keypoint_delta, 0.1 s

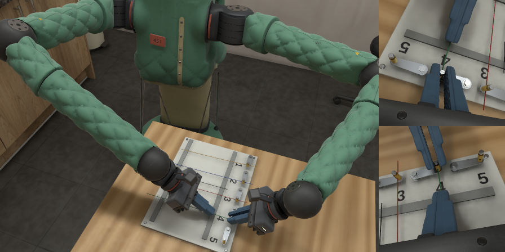R 63 844 503, 72 64 -26, -34 0 -94, 0. L 126 842 480, -69 71 17, 24 0 97, 8. Base. Camera 1679, 1 71 70, 100 -1 0

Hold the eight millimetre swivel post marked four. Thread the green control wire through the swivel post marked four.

R502500500501500504498500495 L500500500498500492502500507 B500500500
